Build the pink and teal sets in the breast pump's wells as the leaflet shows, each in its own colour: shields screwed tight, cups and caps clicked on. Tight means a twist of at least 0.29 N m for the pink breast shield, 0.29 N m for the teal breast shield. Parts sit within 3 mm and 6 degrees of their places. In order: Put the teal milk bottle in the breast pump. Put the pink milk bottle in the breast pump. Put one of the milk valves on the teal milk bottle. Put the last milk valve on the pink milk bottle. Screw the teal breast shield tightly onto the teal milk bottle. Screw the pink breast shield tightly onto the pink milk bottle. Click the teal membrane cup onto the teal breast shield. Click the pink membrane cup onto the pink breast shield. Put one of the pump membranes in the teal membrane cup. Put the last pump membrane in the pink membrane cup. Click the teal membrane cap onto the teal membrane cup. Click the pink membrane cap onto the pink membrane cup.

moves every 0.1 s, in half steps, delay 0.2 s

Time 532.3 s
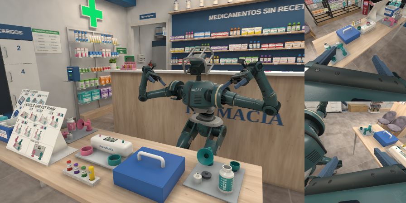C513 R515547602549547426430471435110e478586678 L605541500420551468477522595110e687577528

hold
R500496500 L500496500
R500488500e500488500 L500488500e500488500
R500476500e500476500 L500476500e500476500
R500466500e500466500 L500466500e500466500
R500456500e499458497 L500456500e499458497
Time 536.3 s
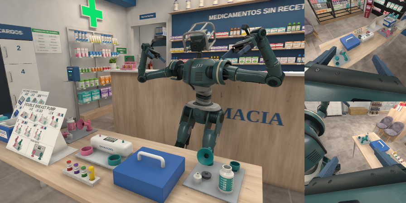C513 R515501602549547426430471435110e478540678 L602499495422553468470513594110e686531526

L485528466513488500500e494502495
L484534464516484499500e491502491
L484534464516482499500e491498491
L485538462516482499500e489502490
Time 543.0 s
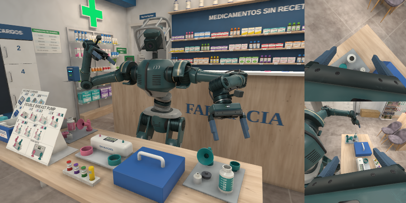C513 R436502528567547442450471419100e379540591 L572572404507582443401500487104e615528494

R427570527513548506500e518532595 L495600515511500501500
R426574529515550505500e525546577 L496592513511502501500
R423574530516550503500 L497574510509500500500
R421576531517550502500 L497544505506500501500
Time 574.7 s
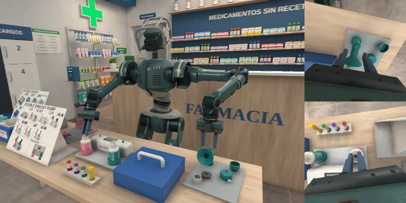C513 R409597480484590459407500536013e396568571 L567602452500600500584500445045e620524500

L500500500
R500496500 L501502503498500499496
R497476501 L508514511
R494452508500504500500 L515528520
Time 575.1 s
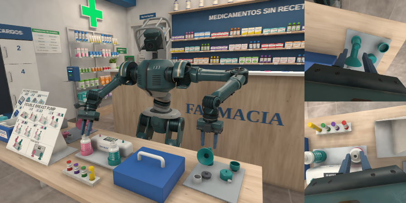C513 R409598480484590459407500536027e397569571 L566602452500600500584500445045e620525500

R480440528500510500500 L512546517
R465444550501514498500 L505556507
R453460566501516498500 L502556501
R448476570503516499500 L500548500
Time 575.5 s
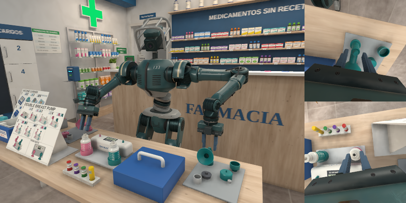C513 R406588484482590460408500540027e393565574 L569610455500600500584500445041e620525500

R456490563502514501500 L500540500
R467500546502510501500 L500532500
R482504524500506500500 L500518500
R494502508 L500506500
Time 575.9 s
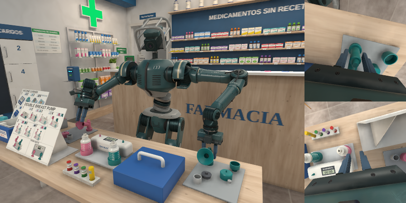C513 R397584496479590463413500549027e389563583 L569619455500600500584500445041e618528498

hold
L500500500500500500460
L500500500500500500460
L500500500500500500464
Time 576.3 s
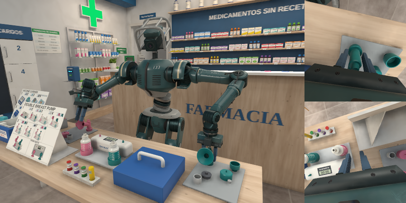C513 R395584500478590463414500551027e388562587 L569621455500600500584500445041e618528498

hold
hold
hold
L497470501500490500500
L491442500500476500500
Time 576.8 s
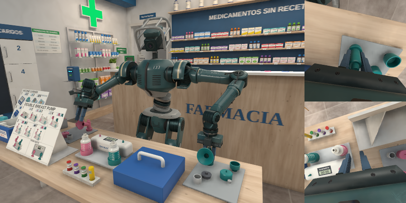C513 R395584500478590463414500551027e388562587 L569621455500600500584500445027e618528498

L469428500502444501500
L444434502502412501500
L424444501502398501500
L417454502500394500500
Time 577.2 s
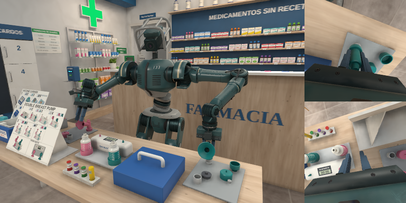C513 R395584500478590463414500551027e388562587 L566611455500600500593500464027e619526499

L411460504499394502500e462528455
L410464503499392502500e455526451
Re504506497 L408468502501392503500
L408472502501392503500
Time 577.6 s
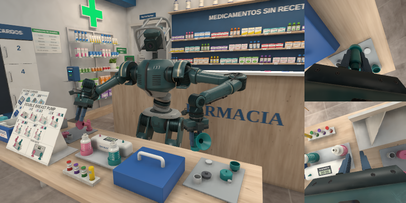C513 R395584500478590463414500551027e388562587 L549601455500600500593500538027e613532492

L408472502500392500500
L408472502500392500500
L407474504499394502500
L407476504499394502500e418516458
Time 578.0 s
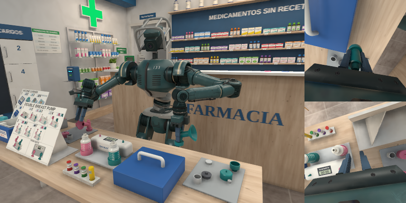C513 R395584500478590463414500551027e388563586 L530594456500600500539500592027e601538481

L405478503499392502500
L405480503502392501500
L405482503502394501500
L406480501499394502500
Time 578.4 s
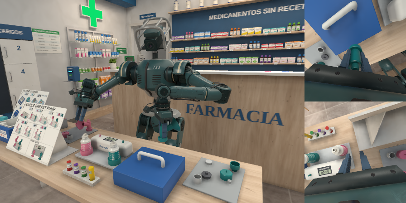C513 R395584500478590463414500551027e388563586 L510589456500600500462500593027e583543472

L405482503499392502500e407492482
L405484503500392500500e411484486
L405486503500394500500e407478491
L405488503499394502500e409476496
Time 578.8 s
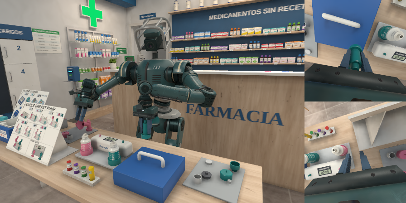C513 R395584500478590463414500551027e388563586 L490585457500600500408500539027e563544467

L405488503499394502500
L405490503499394502500
L405494503500392500500
L408500502499394502500
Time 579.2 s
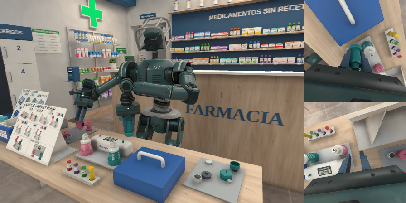C513 R395584500478590463414500551027e388563586 L467582457500600500411500455027e538540467

L421512502499406502500
L439520502499426502500
L467516500499456502500
hold
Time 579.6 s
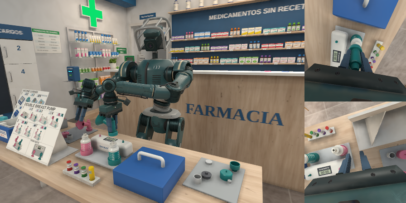C513 R395584500478590463414500551027e388563586 L449583458500600500463500407027e521540473

hold
hold
hold
hold
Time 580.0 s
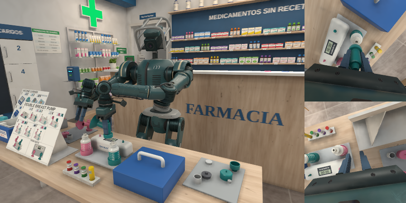C513 R395584500478590463414500551027e388563586 L446584458500600500475500403027e519540474

hold
L511506501491500509500
L521514501483498521500
L528516502478500527500
L528514502478500527500
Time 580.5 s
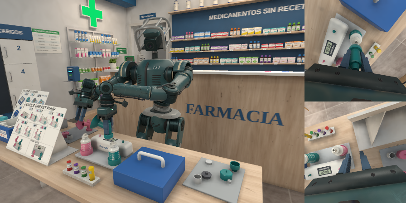C513 R395584500478590463414500551027e388563586 L448585458495600495475494403027e522541473

L525516503479500525500
L523516502480500524500
L514516502488500516500
L506516501
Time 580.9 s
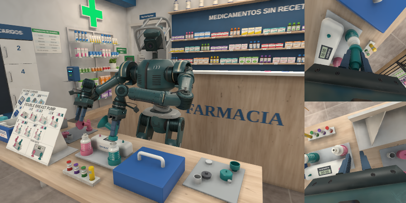C513 R395584500478590463414500551027e388563586 L453589459476595479479474406027e539548469

L498514499
L498512499
L496506498
L495502496
